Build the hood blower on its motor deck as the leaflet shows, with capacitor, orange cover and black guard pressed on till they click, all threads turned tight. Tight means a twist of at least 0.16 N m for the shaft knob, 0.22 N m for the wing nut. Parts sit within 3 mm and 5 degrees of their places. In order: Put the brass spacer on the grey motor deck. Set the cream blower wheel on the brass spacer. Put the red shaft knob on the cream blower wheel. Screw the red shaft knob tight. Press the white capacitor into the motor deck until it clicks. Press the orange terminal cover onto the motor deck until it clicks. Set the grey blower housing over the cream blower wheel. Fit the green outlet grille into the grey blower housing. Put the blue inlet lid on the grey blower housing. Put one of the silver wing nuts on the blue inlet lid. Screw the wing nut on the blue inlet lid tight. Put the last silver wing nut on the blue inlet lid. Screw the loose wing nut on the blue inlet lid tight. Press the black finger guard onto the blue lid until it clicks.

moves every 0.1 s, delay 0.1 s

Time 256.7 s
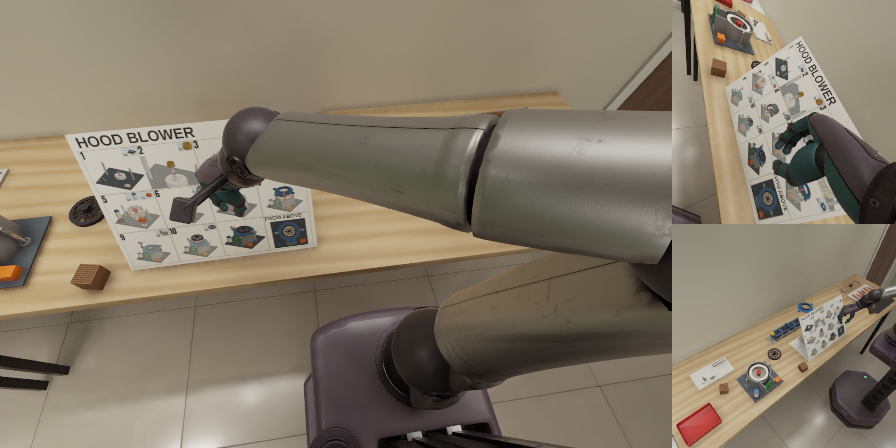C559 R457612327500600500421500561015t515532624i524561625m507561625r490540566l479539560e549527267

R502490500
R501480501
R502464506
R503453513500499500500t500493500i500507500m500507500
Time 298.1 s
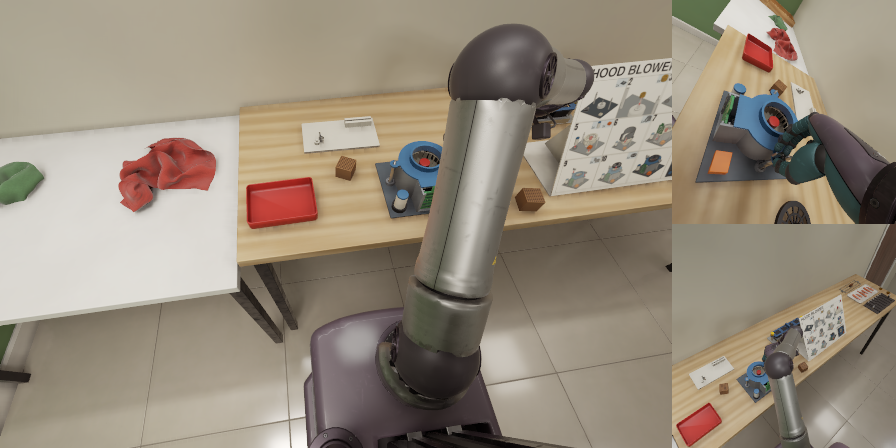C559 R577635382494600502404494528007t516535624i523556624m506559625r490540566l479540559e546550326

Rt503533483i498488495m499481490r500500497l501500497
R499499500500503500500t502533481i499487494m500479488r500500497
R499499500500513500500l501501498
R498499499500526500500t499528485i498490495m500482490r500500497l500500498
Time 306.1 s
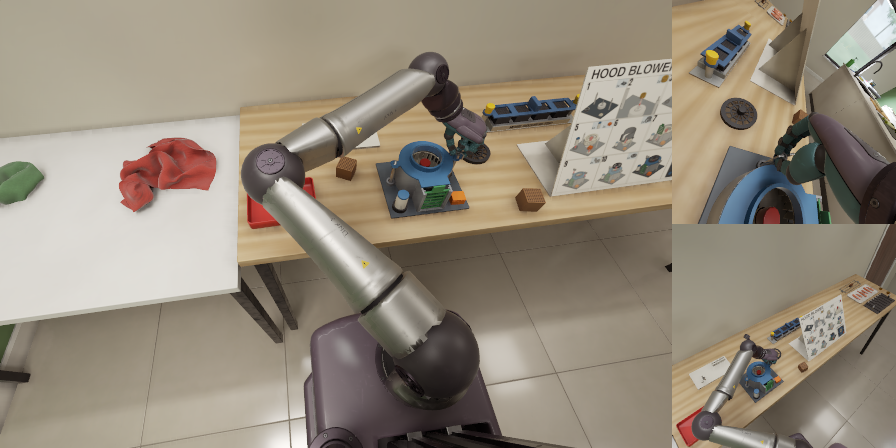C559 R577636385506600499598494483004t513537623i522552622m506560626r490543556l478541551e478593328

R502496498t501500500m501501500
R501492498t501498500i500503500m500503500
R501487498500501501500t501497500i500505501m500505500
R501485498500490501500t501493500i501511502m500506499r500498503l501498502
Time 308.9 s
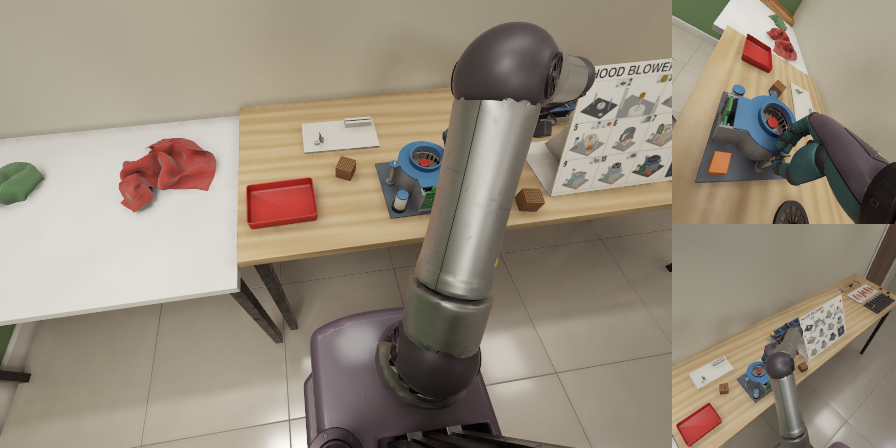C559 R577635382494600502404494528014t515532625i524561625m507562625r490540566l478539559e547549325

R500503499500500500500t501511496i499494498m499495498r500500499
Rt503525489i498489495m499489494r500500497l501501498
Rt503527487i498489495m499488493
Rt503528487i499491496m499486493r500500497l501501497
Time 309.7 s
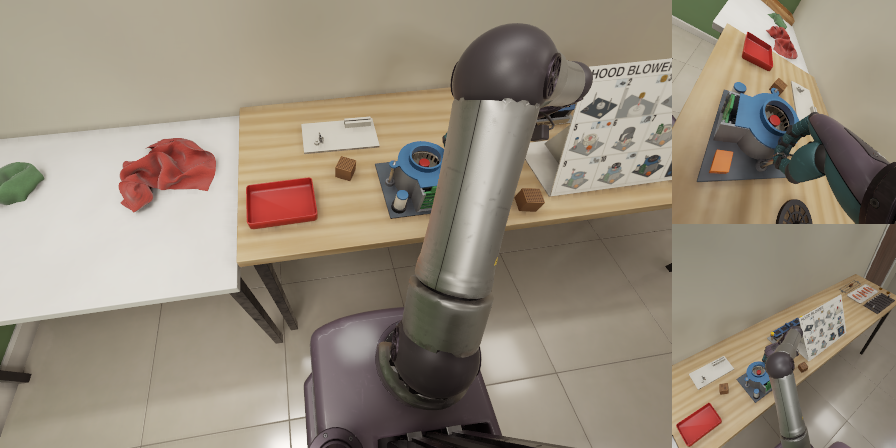C559 R577636382494600501405494530002t517539623i522552622m507559624r490540561l479540555e547550325

R497499501501549500500t500526487i499493497r500501497l500501498e476476472
R496499501501562500500t499522490i499494498m500487495l500501498
R496499502500569500500t497520492i500495498m501489495r500501498l500501498
R497499502500571500500t496518493i499496499m501490496r500501498l500501498e459473455
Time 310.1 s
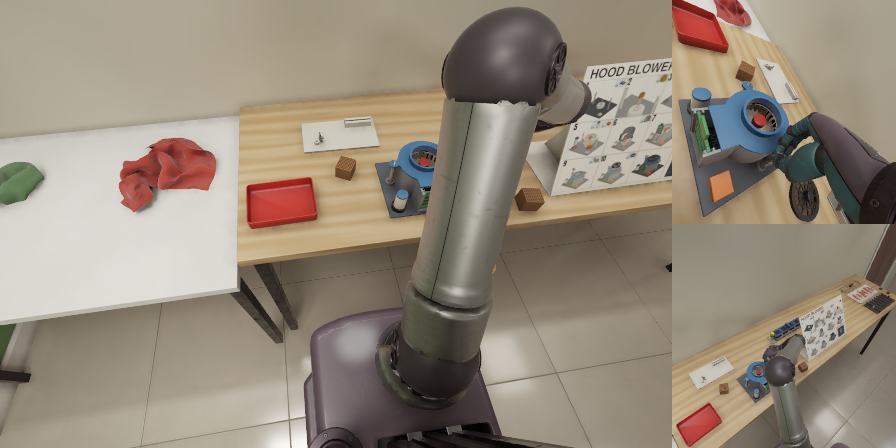C559 R576636383496600504434494575002t518538623i522552623m505558624r490541558l478541552e541543318

R498499502500572500500t496516494i500499500m500492497
R498500502501568500500t496514495i500502501m499494497r500501499
R499500502501562500500t497511496i501503501m500495497r500502499e455495477
R500501502501555499500t498510497i500503501
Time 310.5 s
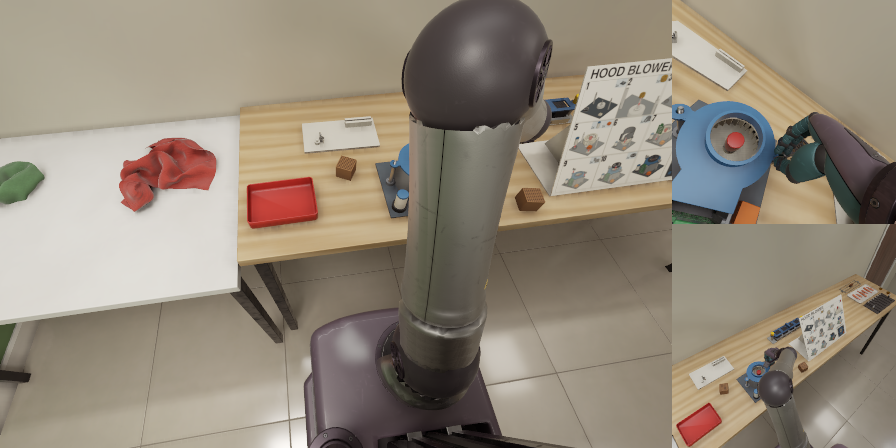C559 R576636384500600505506495600004t514537624i523552623m506560625r490542556l478542551e528535305

R501501502500550499500i500500499m500492497
R501500503500548499500t501515495i499496499m499489496e406550527
R502499502501547499500t501518493i499495498m499488495
R502499502501547498500t504521492i499495498m499487495
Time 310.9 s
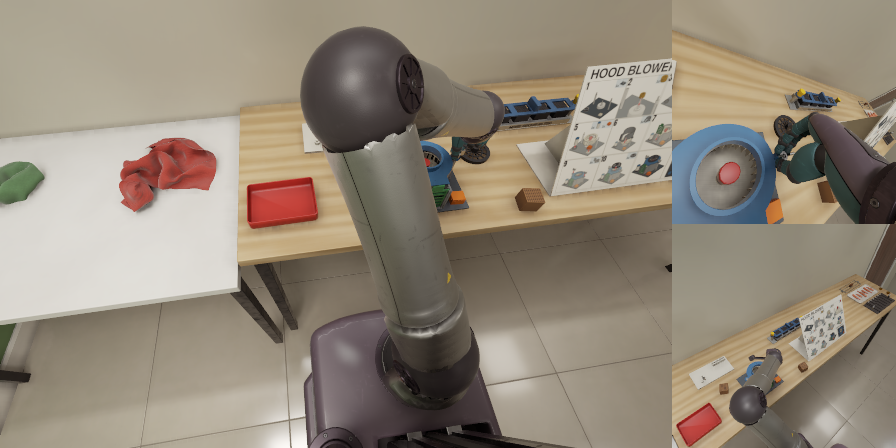C559 R576636384502600504559496581005t511536624i523552623m507560625r490544555l478542551e508541306

R502499502501549498500t506519493i499497499e419604538
R503499501501551499500t509519493i500499499m499488495
R503499501501555499500t512518494i500501500m499489496e466600538
R503499501501562500500t514515495m499490496
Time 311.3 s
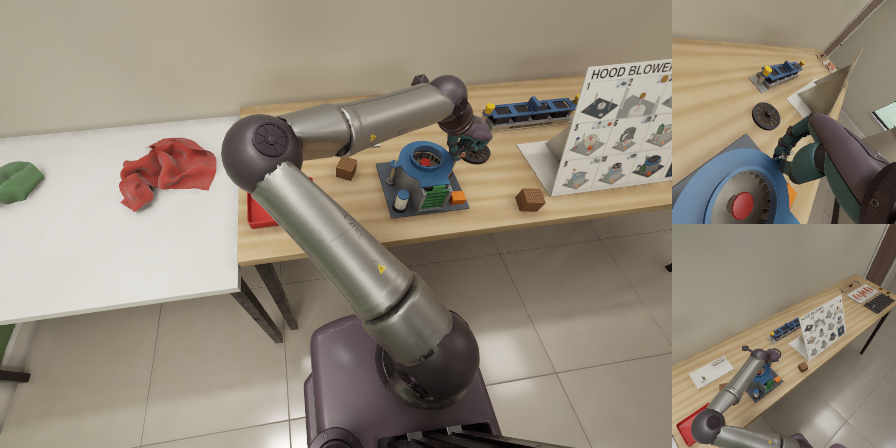C559 R577636384505600502592494539004t505537623i523552623m507560625r490544555l478542551e480571318

R503499501500562499500t516514496m498491496e510571542
R503499501500555499500t519514496i499496499m498489495
R503499500500540499500t505508498i500498499m499494497
R503498500500523500500t491501499i500499500m501500500
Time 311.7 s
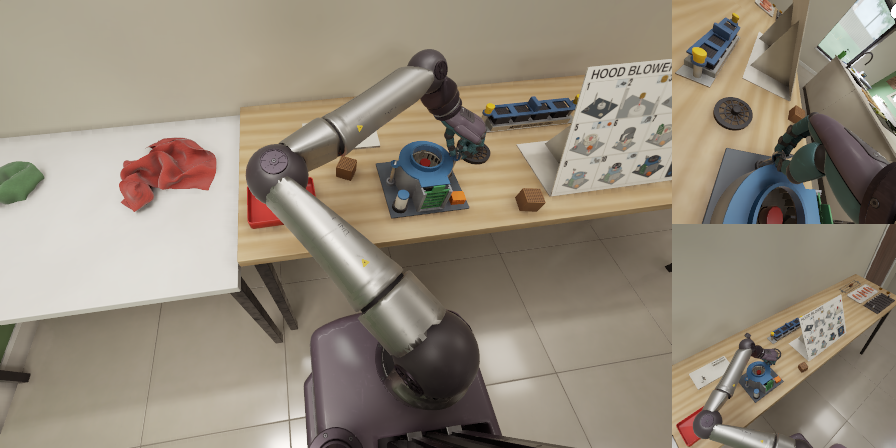C559 R577636384506600498597494476006t514537624i523555624m506560625r490544555l478542551e480595330

R502494500t490499498i500501499m501502500
R502489499t493497499i500504500m501504500
R501485499500495500500t500493500i500508501m501506500r500499502l500499501
R500485499500483500500t506493502i500508502m500505500r500496504l501497503e491488489
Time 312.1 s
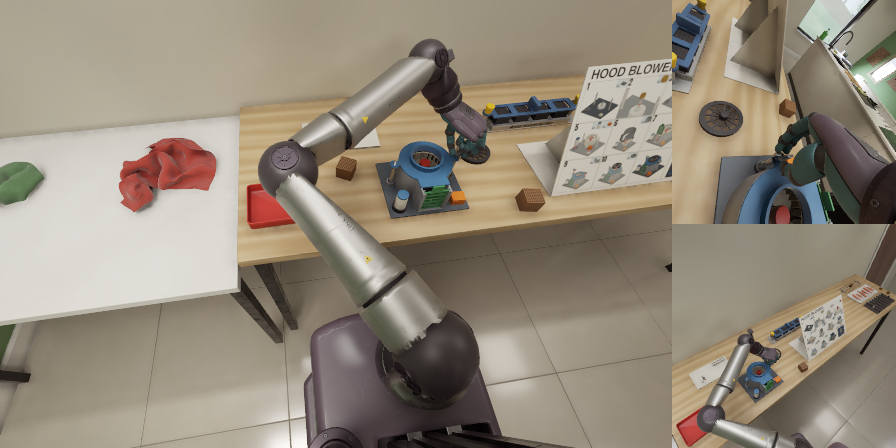C559 R577634384506600497593494464014t504533623i523558624m507564625r490543556l478542551e483596333

R499488499500466500500t508495501i500506501m499502500r500498504l500499504e482478477
R498492499500450500500t507498501i501504501r500498504l500499503e478462465
R498496498501440500500t505499500r500500506l500501504e485440457
R499498497501439499500m500499500l501499504
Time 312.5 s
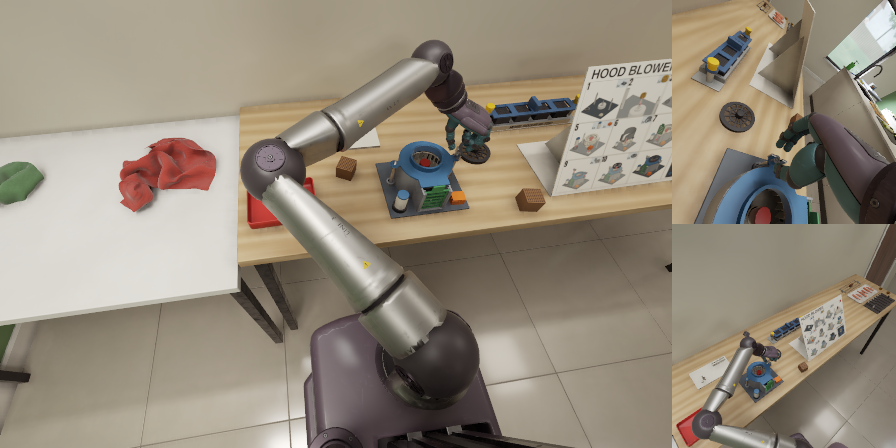C559 R577630385505600500600495501023t512528624i524565625m506567625r490540561l478540555e479590328

R500500496501441499500t502500500i500501500l501499504
R500500497500445499500r500500502
R500501497500448500500
R500501497501450500500e595410456
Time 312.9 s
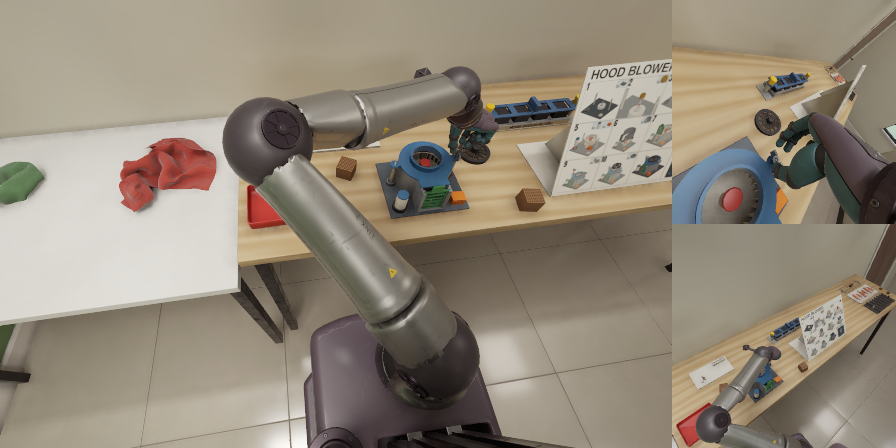C559 R576631384504600503578495563023t515528624i524566625m506566625r490540565l479539559e484562313

R500500497501449500500
R500498497501447500500e596451469
R500495497501443499500
R501495498502437499500e559493508
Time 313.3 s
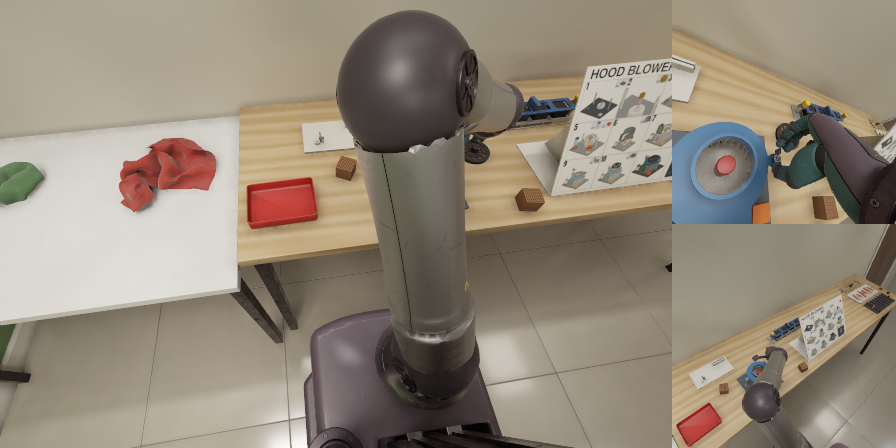C559 R576632384501600504531496595023t515528624i524566625m506566625r490540566l479539559e515536301

R501496498502432500500e547507528
R502498498502429501500e541518543
R503499497501429501500
R503501496500429501500
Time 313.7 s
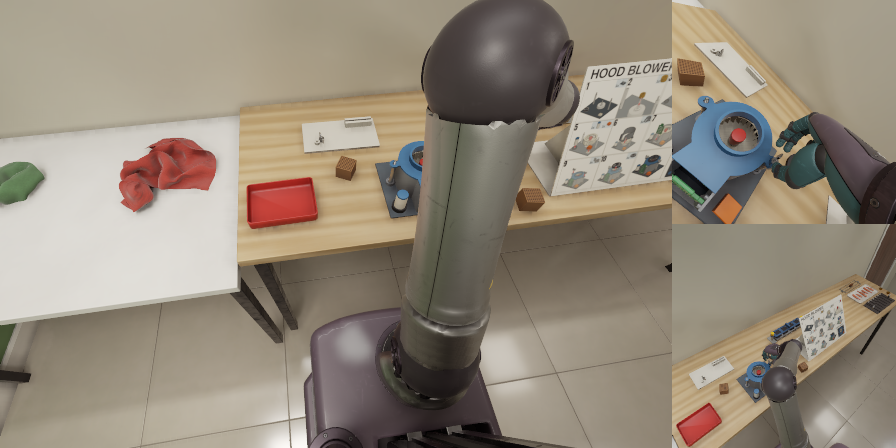C559 R576630384499600506457494590023t515528624i524566625m506566625r490540566l479539559e533535306

R504503495499434501500
R503506496498444502500e529532540
R503510496498460502500e520526531
R501514497e511519521
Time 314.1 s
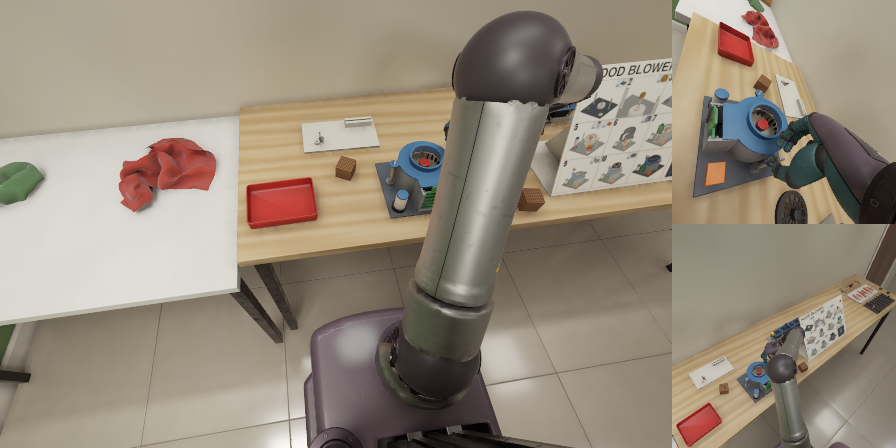C559 R576631383495600503409494540023t515528624i524566625m506566625r490540566l479539559e544544319

R500515498499491501500t500504500i500495500m500495500e505511512
R500513498
R500508499t500504500i500495500m500495500
R500504499500500500500t500504500i500495500m500495500
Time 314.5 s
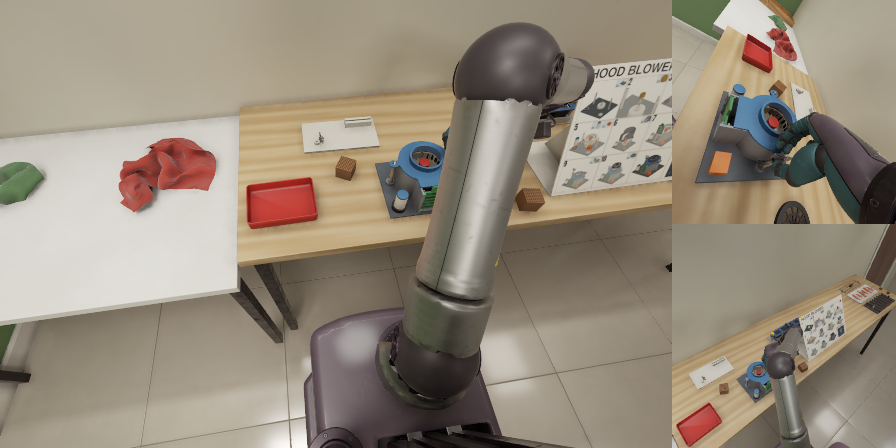C559 R577636382494600502404493528015t515531624i524561626m506561625r490540566l479539559e548549325

hold
Rt500504500m500499500
Rt502517494i498492497m499491496r500500499l500500499
Rt504532485i497484493m499483491r500500497l500500497
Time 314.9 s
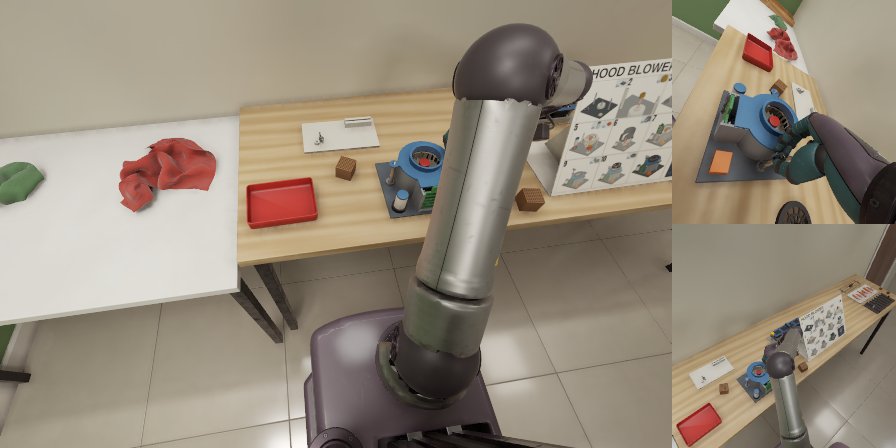C559 R577636382494600502404494528010t515534625i524557625m506559626r490540566l479539559e548550325

Rt503528487i498488494m499485492l501500497
Rt499518493i499495498m499486494r500500497l501501497
R498499499t498516494i499497499m498487494r500500497l501501497
Rt497514495m499488495
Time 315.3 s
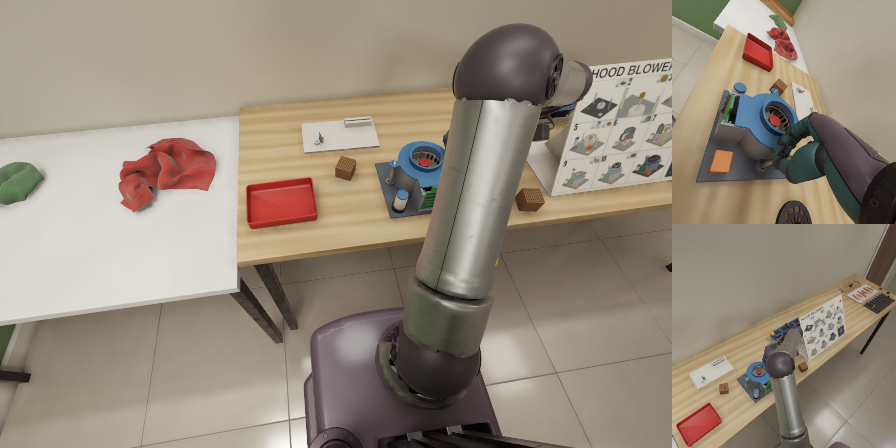C559 R577636382494600502404494528003t518537623i523552623m507558626r491540562l479540556e548550325

Rt497511496i499499500m499491496r500500497l500500498
Rt497511496m500492496l500500498
Rt497510497i500501500m500493497r499501497l500500498
Rt497509497l500501498
hold
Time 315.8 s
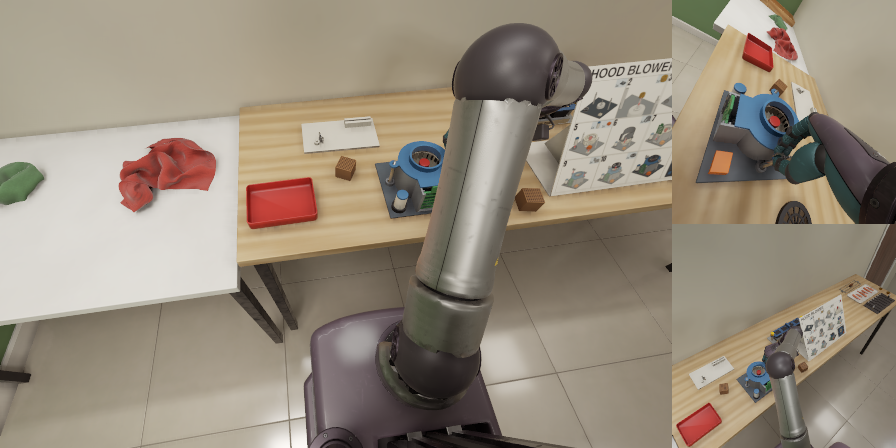C559 R576636382494600502404494528005t517536624i523552624m507558626r490540558l479540553e547549325

R499500499500502500500t497509497r500501499l500501499
R498500499500511500500t497511496l500501499
R498500499500525500500t497512496i500499500m499492496r500501499
R497499500500542500500t497513495i499497499m499491496r500501499e479479477
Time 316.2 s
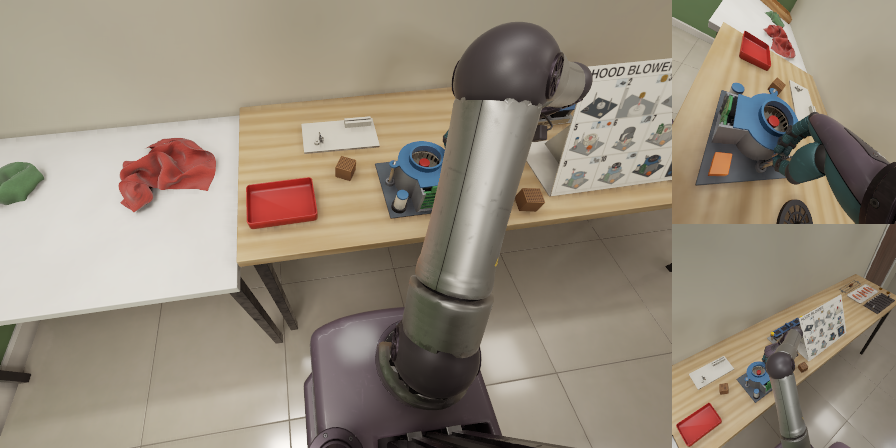C559 R576636382494600502406494533005t516535624i523553624m507558625r490542557l478541551e547549325

R497499501500557500500t498515495i499496499r500501499
R496499501500566500500
R497499502501571500500i500499500e460471455
R498500502501572499500t499515495m500492496
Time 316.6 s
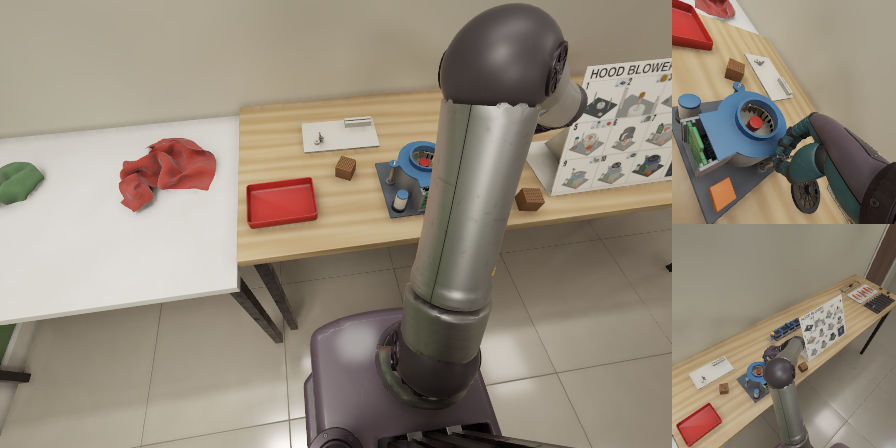C559 R576636383496600504443494582005t514534624i522550623m506557625r490543556l478542551e539541316

R499500501500571499500t499513496i500501501m500493497
R499500501500565500500t500512496i500501500m500494497
R500501501501557500500t501510497e451502487
R500501501501551499500t502508498i500501500m499493497
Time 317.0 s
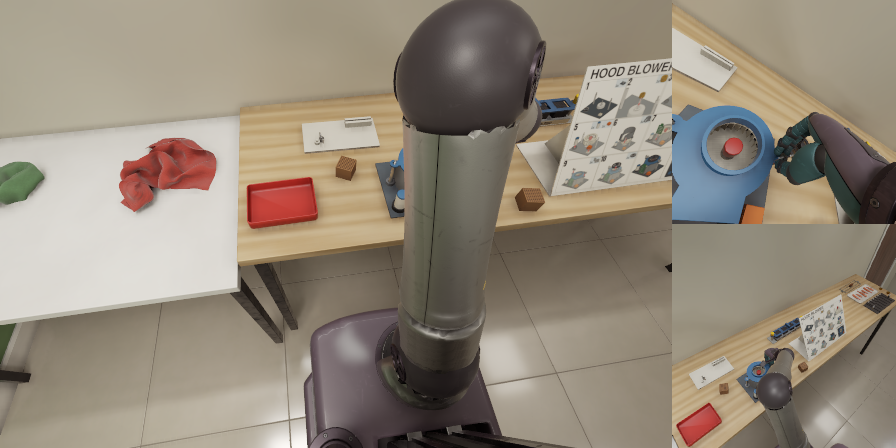C559 R575636384500600505516495599005t512535624i522551624m507559626r490543556l478542551e527534303

R501501501500548499500t503509497m499491496
R501500501500547499500t503513496i500499499m499489495
R501499501501547499500t505514495i500497498m499487494e397587538
R501499501501549498500t507517495i499496499m499486494
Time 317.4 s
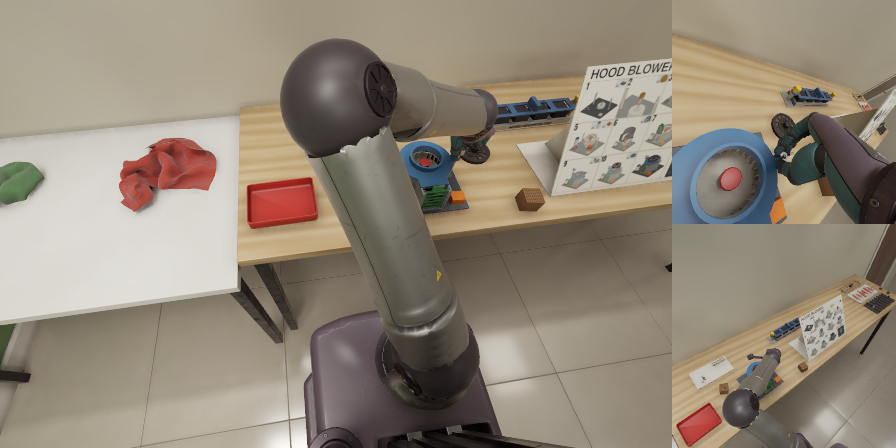C559 R576637384503600504564495576005t509535623i522551623m507561626r490543556l478542551e503544307

R501499501500550499500t510519494i499497499m498484493
R502499501500553499500t513520493m498483492
R502499500500559500500t516517494i500499499m498485493
R502499500500563499500t518513496i500501500m499487494e503579542
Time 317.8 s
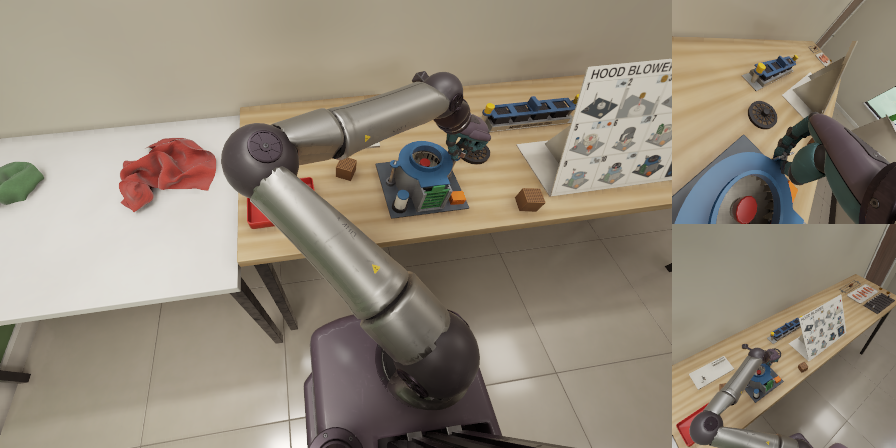C559 R577636385505600502595494531003t504537622i522549623m507561626r490543556l478542551e478575319

R502499500500559499500t519510498i500501501m499488495
R502499500500548499500t510506499m499492496
R502498499500530500500t492502499i500497499m500497499
R501496499t489498499i500498498m500501499
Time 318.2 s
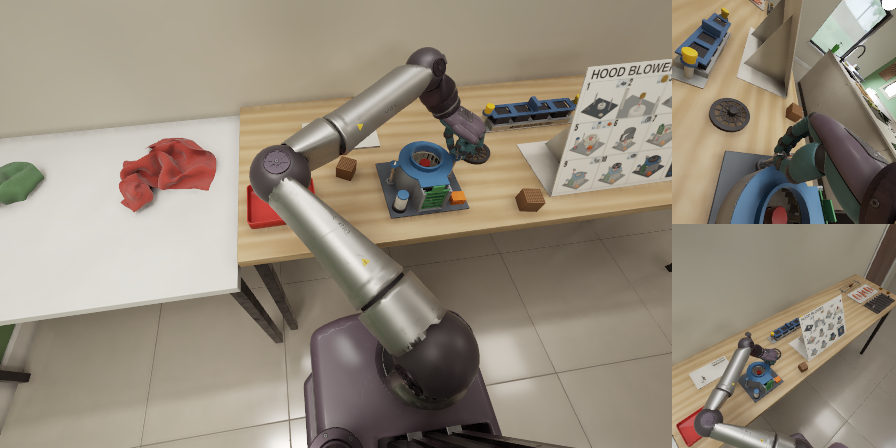C559 R577636385506600498595493470005t515538623i523552624m506562627r490543556l478542551e480596331

R501491498t489497499i500501499m501503500
R501487498500499500500t493496499i500505500m500504499r500500501
R501484499500488500500t503493501i501512502m500505499r500497503l500499501
R500486499500474500500t508494502m499502499r500498506l500498505e486481482
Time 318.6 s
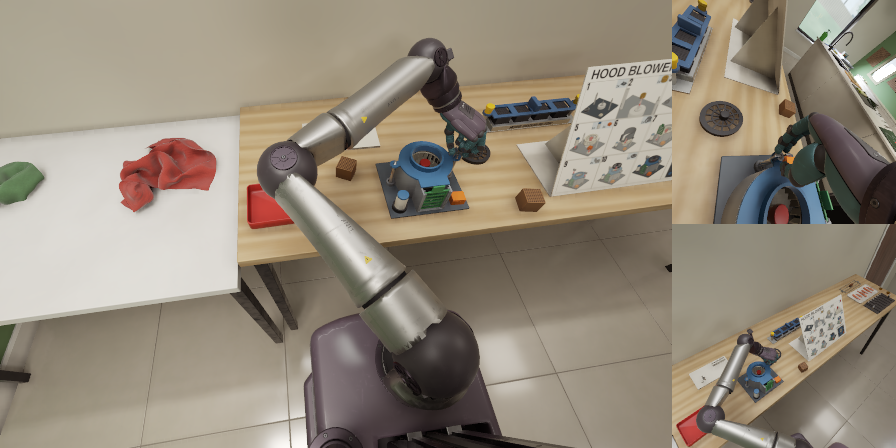C559 R577634384506600498593494464012t503533622i523555623m507565626r490542556l478542551e483597333

R499490499500456500500t509496501i500508501r500499504l500499504e479468469
R498495498500443500500t506498501m500499500r500500503l501499506e482449460
R499498497500438500500t504499501r500500502e495430456
R499499497500440499500i500501501m500499500r500500502l501499504
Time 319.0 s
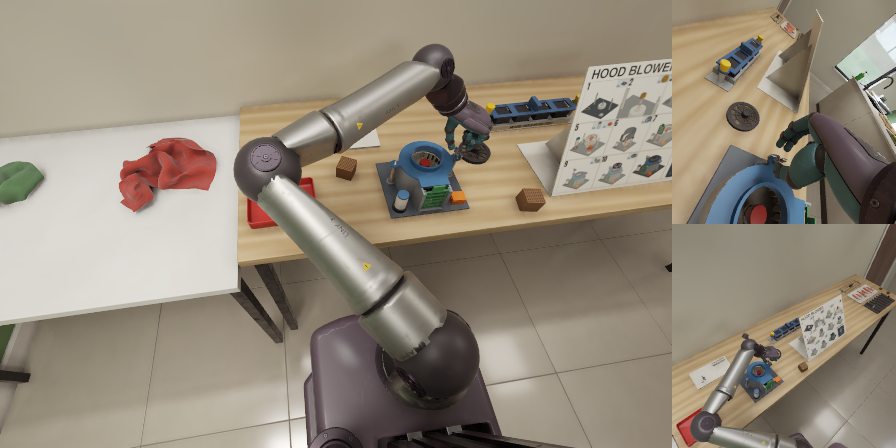C559 R576631385505600500599495512023t513528624i523565625m506567626r490540562l479540557e478587325

R500500497501444499500r500500502l500500502
R500501497501447500500r500500502l500500501
R501501497501449500500r500500502
R501500496500449500500r500500502e604418457
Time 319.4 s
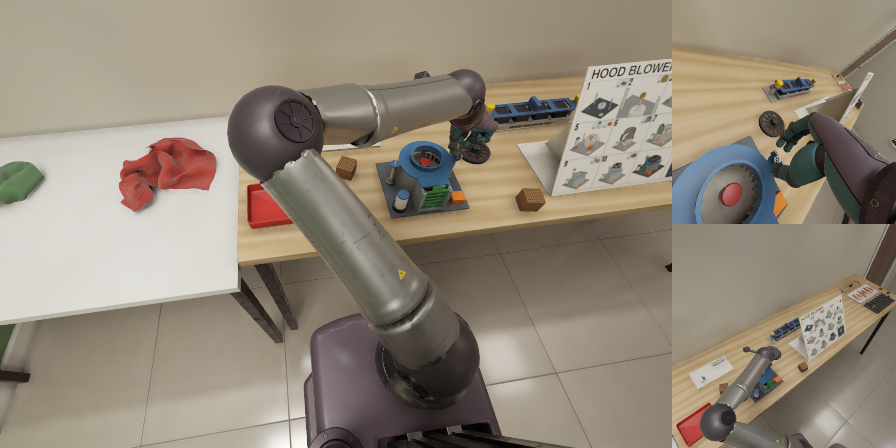C559 R576631384504600503572495569023t515528625i523566626m506566626r490540564l479539559e487557311

R500498497501448500500e601441464
R500496497501445499500
R500496498502440500500e567486499
R501496498502434500500e551502520
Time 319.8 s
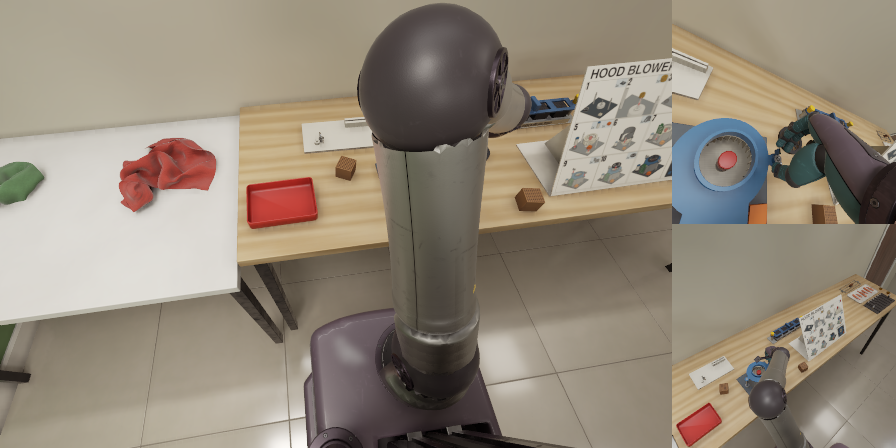C559 R575631384501600504513496599023t515528625i523566626m506566626r490540566l479539559e524533299

R501497498502430500500e542514538
R502499497501429501500
R503500497500428501500
R504502496499431502500
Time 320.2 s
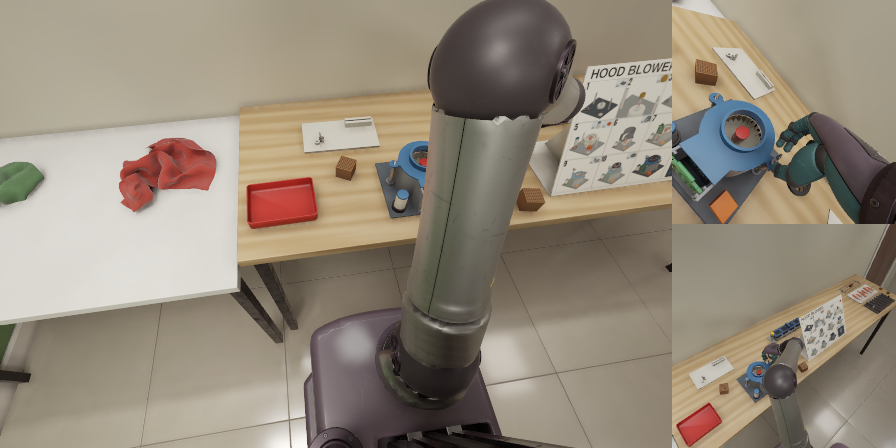C559 R575630384498600506447494584023t515528625i523566626m506566626r490540566l479539559e534536308

R504504496499440502500e532532543
R503508496499454502500
R502512496499471501500
R500515497t500506500i500494500m500494500
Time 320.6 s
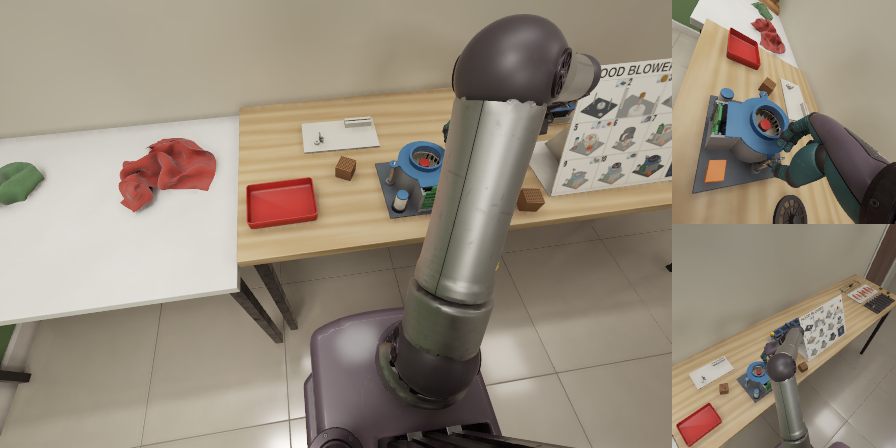C559 R576632383495600503406494535023t515528625i523566626m506566626r490540566l479539559e545546321

R500514498
R500511499t500506500i500493500m500494500
Rt501507498i500496499m500497499
Rt502520492i499491496m499492495r500500498l500500498
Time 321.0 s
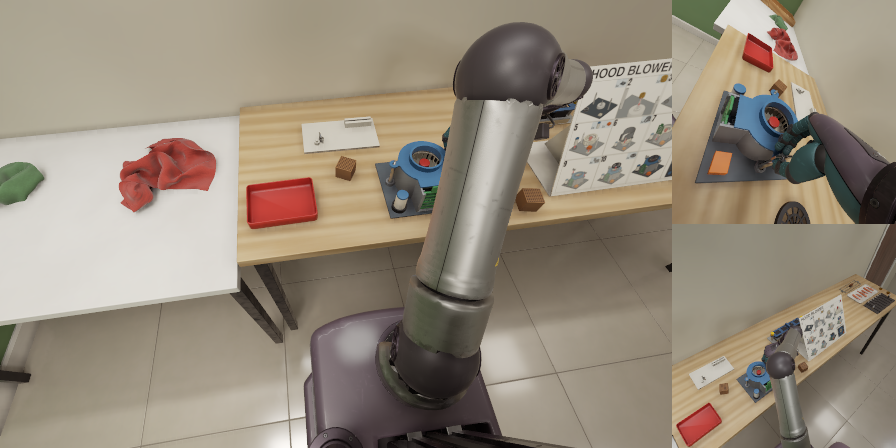C559 R576636382494600502404494528012t515533625i523559626m506560626r490540566l479539559e547549325

Rt502521491i499491496m499491495r500500497l501500497
Rt502520492
Rt503528487i498492497m500485493r500500497l501501497
Rt503534482i497489495m500482491r500500497
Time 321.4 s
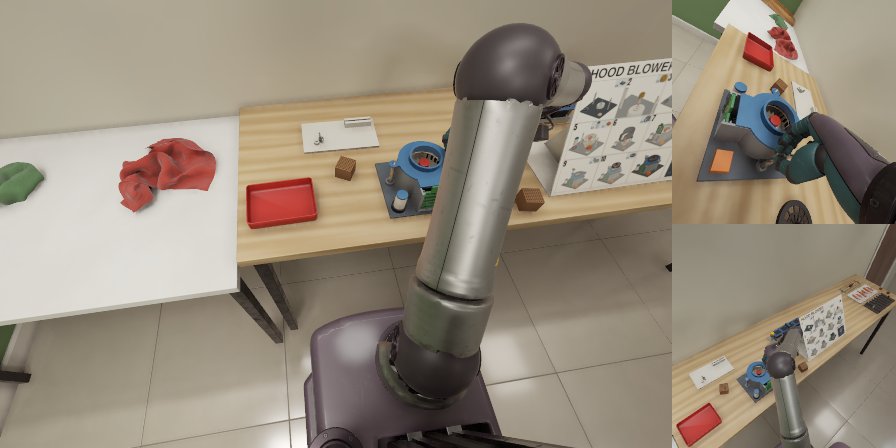C559 R577637382494600502404494528003t517537623i523552623m505559624r490540563l479539557e548549325

R497499499500507500500t503534482m499481490r500500497l500500498
R497499500500519500500t502532484m497482491r500500497l500500498
R497499501500536500500t500528487i500493497m495485493l500500498e483482481
R497499501501553500500t499524489i500495498m497488494r500501497l500501498
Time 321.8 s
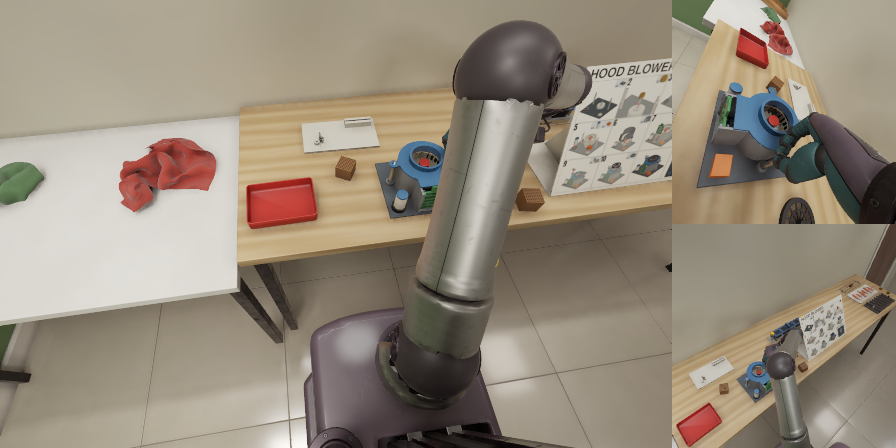C559 R576637382494600502408494538002t518538623i521552623m508558624r491540559l479540554e547548324

R497499502501565500500t498520492i501496499m499490496l500501498
R497499502501571500500t497517493i500498499m500492496e460470455
R497499502500573500500t496514495i500499500m500493497r499501499l500501499
R498500502500573500500t496512495i500502500m499494497
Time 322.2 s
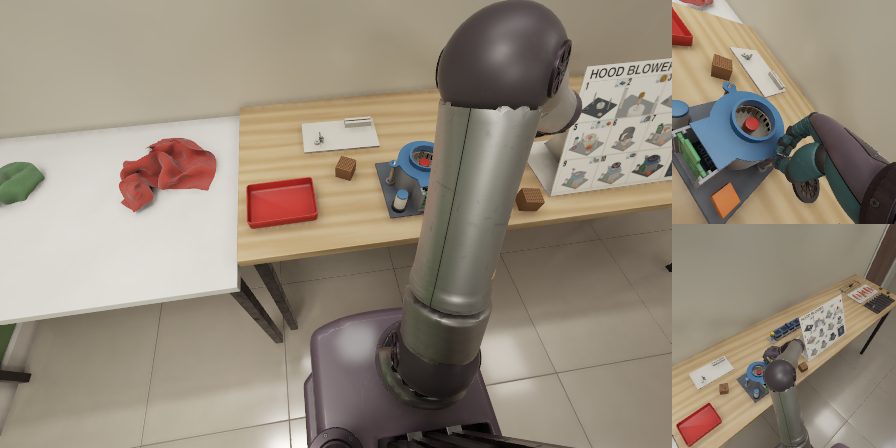C559 R576636383497600505454494589003t518537624i523552623m506558625r491541557l479541551e538539314

R499500502500568500500t496512496i500502501m499493497r499501499e457487467
R500500502501561500500t498511496i500501500m499493497r500502499
R501501502501553499500t501517494i499496499m500490496e438513501
R501501501501549499500t502521491i499494497m500487494
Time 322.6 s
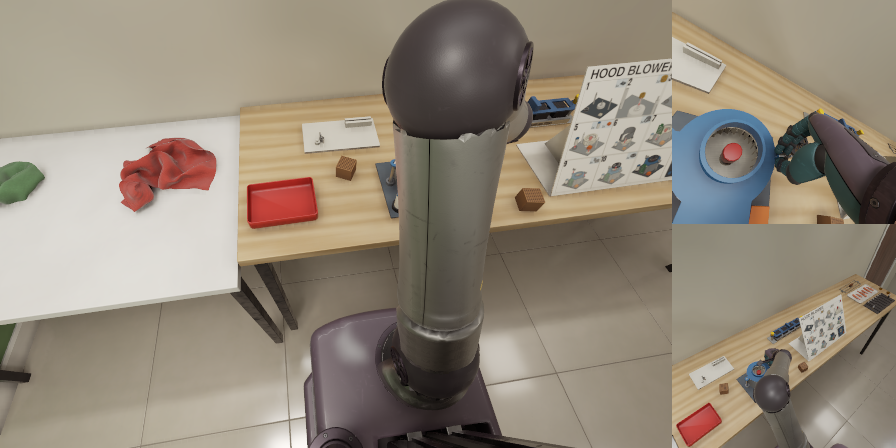C559 R575637384501600505527495596005t513536623i522553623m506560625r490543556l478542551e524534302

R501501502500547499500t504523491i499494498m499486494
R501500502500547499500m499487494
R501499502500548499500t508523491i500499499
R502499502501550499500t511522492i500501500e424607538
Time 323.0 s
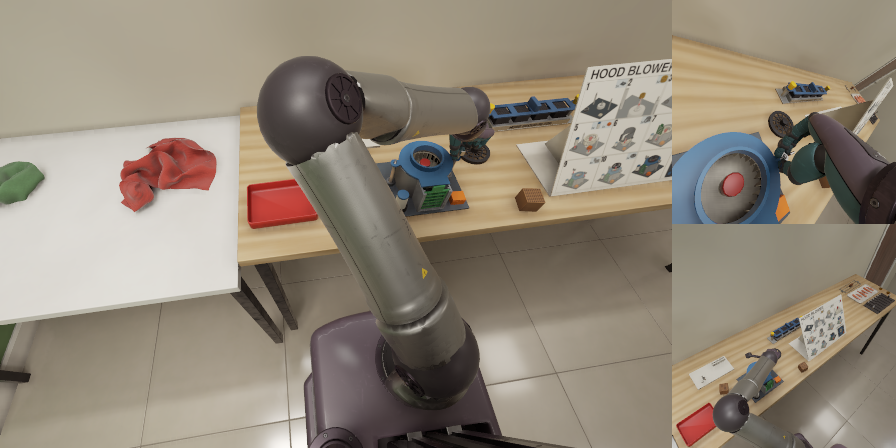C559 R576637384504600503571495570002t507537623i521547621m507561625r490543556l478542551e497548309

R502499502501552499500t513519494i501503501m498487495
R503499502501558499500t516517495
R504500502501564500500t519516495i501503501m497488495e499584543
R505501501500563499500t512511497i500502501m498488495e517564543
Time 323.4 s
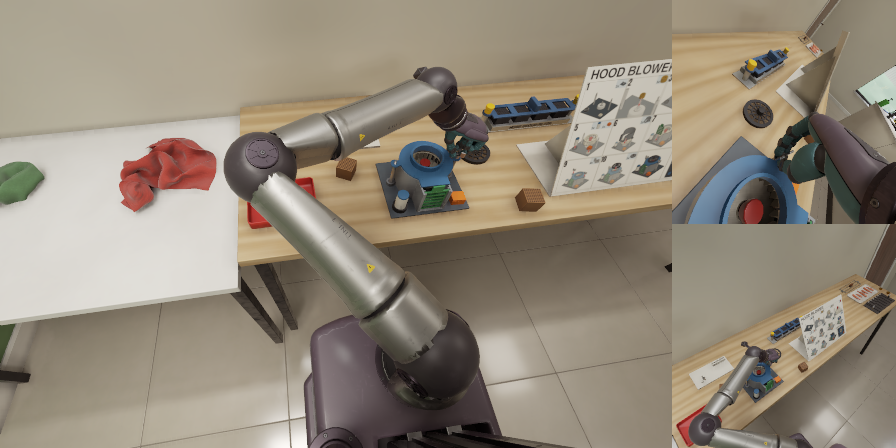C559 R576636385505600501598494519003t510538623i522549622m507562626r490543556l478542551e477581321

R505501500500555499500t509509497m499489495e526544538
R504501499500540499500t509510497i500499500m500487494
R503501498500523500500t511512496m499487494
Rt512514496m498485494
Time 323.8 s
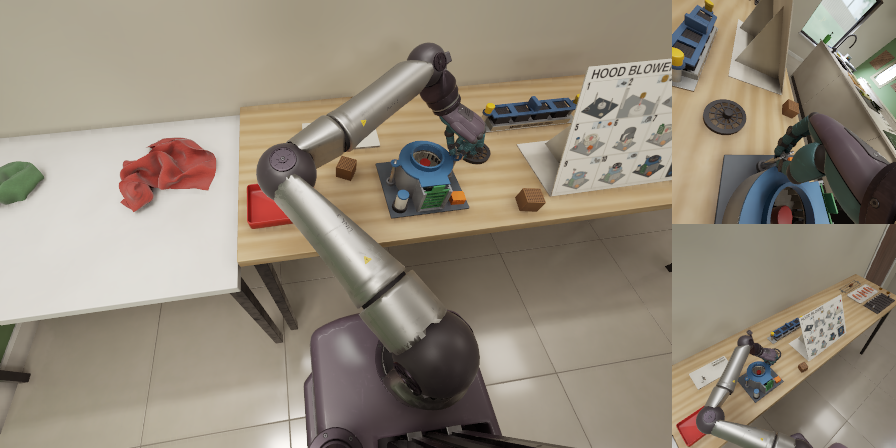C559 R577636385506600498592494463005t511537623i522550623m507562626r490543556l478542551e482598333

R501500499t511516495m498485493
Ri499498499m499485493
Rm500487494
Rt507511497i500499500m500491496
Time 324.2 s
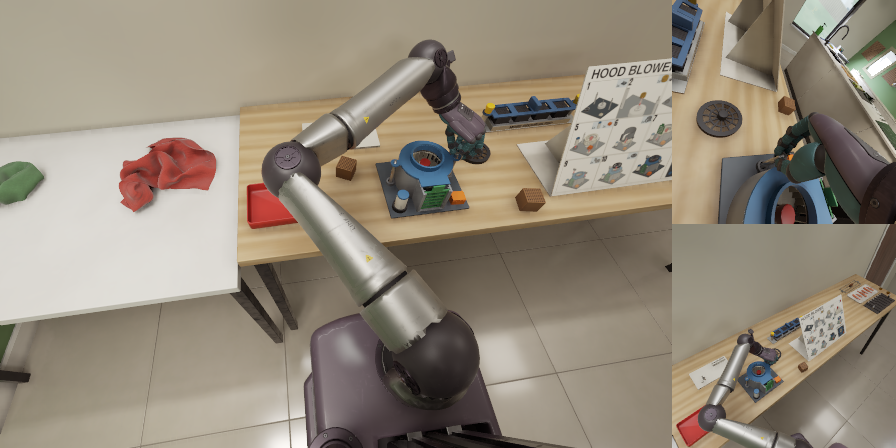C559 R577636385506600497591494458004t513537624i522550622m506561626r490543556l478542551e484598335

Rt502503499i501500500m499497499
Rt499498500i500501500m499501500
Rt499496500i500504500m499503500
Rt500494500i501507501m500505500
Rt502491500i501512502m500506499r500499502l500500503
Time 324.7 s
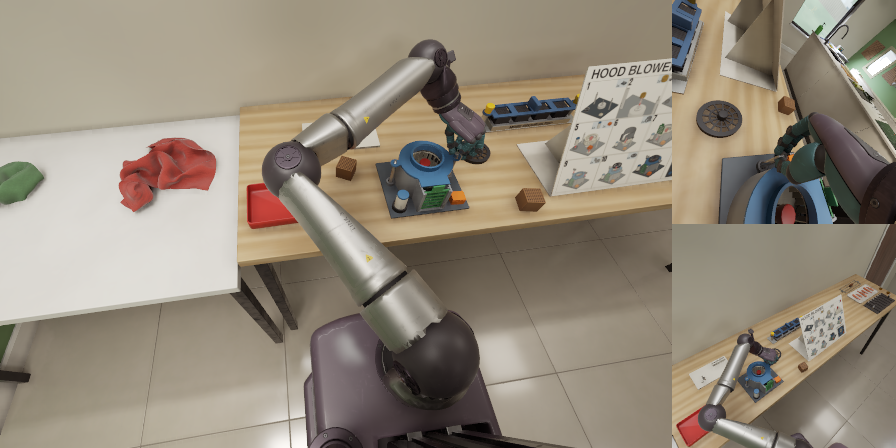C559 R577636385506600497591494458007t512536624i523552623m506563626r490543556l478542551e484598335

Rt503491501i501511502m501502499r500498506l500499503
Rt503491501m501499499r500499504l501498506
Rt502492502r500499506l500499503
Rr500499505l500500503
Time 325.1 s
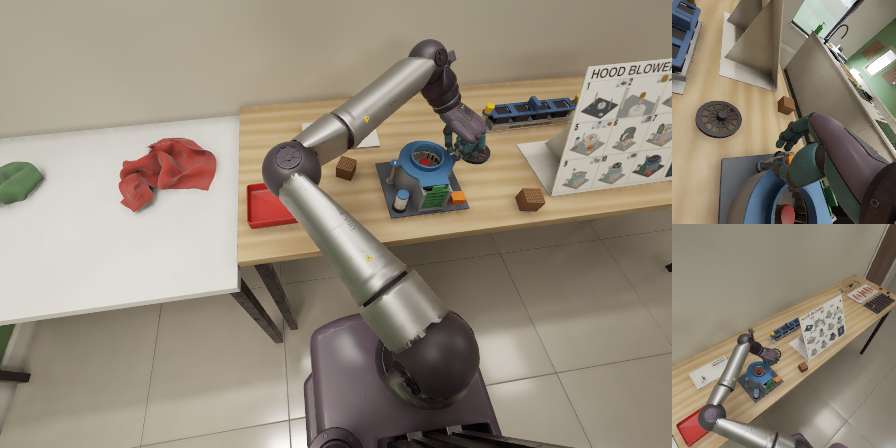C559 R577636385506600497590494458021t515530623i524564625m506567625r490541560l478540555e484598335

Rr500498503l500500502
Rr500500502
Rt501495501r500500501
Rl500499501
hold
R500497500
